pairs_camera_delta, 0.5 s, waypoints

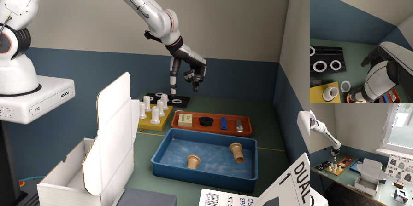R 117 -55 1183, -3 94 35, 82 -18 55, 57, tips 21 14 179, 20 123 181, 9 61 105, -14 57 94, -31 56 85. Base. Camera 478, 0 -93 -36

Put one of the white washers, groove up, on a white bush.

grip=+43 thumb thumb_x=+1 thumb_y=-30 thumb_z=-4 index index_x=+1 index_y=+25 index_z=-5 middle middle_x=+0 middle_y=+0 middle_z=+0 ring ring_x=+0 ring_y=+0 ring_z=+0 little little_x=+0 little_y=+0 little_z=+0
